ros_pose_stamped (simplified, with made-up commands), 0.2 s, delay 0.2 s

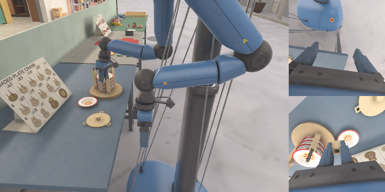R 398 -284 174, 17 -6 -98, 35 94 1, 22. L 114 216 190, 0 0 -100, 0 100 0, 94. Base. Camera 90 778 681, 4 -86 -50, -100 -6 1
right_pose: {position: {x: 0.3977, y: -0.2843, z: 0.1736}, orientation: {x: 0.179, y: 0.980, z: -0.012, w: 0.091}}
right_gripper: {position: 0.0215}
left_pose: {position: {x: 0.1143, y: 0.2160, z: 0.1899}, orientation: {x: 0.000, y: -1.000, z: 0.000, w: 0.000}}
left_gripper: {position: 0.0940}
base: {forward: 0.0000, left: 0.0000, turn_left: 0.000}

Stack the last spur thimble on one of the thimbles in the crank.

right_pose: {position: {x: 0.3912, y: -0.3537, z: 0.2394}, orientation: {x: 0.449, y: 0.888, z: -0.044, w: 0.088}}
right_gripper: {position: 0.0155}
left_pose: {position: {x: 0.1145, y: 0.2157, z: 0.1900}, orientation: {x: 0.000, y: -1.000, z: 0.000, w: 0.000}}
base: {forward: -0.0001, left: -0.0002, turn_left: 0.000}
